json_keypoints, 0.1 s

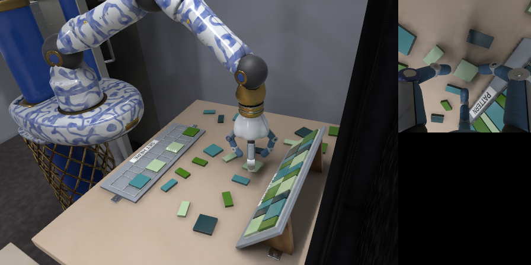R 624 76 27, -1 0 -100, 99 -13 -1, 57, tips 0 -36 138, 32 18 137, -32 18 138. Base. Camera 865 -470 523, -50 67 -55, 84 53 -12
{"arm": {"points": [624.8, 75.0, 147.2, 585.8, 80.6, 27.5, 662.1, 70.4, 26.9], "thumb": [0.0, -36.2, 138.0], "index": [32.1, 17.9, 137.5], "middle": [-31.8, 18.1, 137.7]}, "base": [0.0, 0.0, 0.000]}

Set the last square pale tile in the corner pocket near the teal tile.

{"arm": {"points": [625.5, 75.3, 145.0, 587.2, 81.1, 25.0, 663.7, 71.0, 24.9], "index": [32.1, 17.8, 137.6], "middle": [-32.0, 18.3, 137.8]}, "base": [0.1, -0.1, 0.000]}
